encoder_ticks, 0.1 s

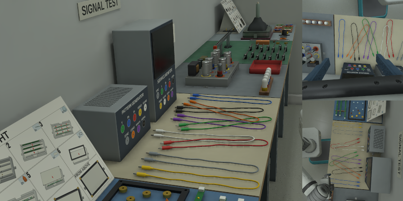R joints 48 10 72 0 98 -48, 372 -345 512, 0 0 -100, 0 100 0, 110. Torso joints 448. Camera 380 1316 631, 21 -92 -33, -98 -20 -7
2592,2157,2873,2048,3162,1504,110,448

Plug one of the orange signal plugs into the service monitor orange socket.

2592,2157,2873,2048,3162,1504,70,448
